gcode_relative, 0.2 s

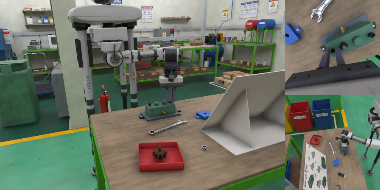R 594 208 72, 0 0 -100, -22 -97 0, 19. Base. Camera 1435 -237 414, -90 31 -31, 34 94 -3

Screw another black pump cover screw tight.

G91 G1 X0.0 Y0.0 Z3.0 A0.0 B0.0 C5.5 S19.3
